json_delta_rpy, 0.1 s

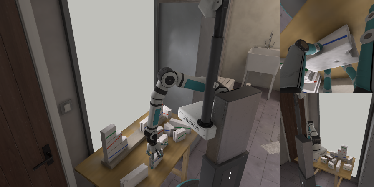R 211 356 80, 13 -24 -96, 88 48 0, 48, tips 0 -31 147, 111 -36 131, 18 27 146, -18 27 147, -111 -36 131. Base. Camera -742 904 1141, 81 -37 -45, -43 -90 -3

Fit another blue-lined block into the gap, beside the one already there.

{"arm": {"grip": 0.20, "index": {"index_x": -2.9, "index_y": 0.5, "index_z": 1.9}, "little": {"little_x": 2.2, "little_y": 1.0, "little_z": 2.2}}}
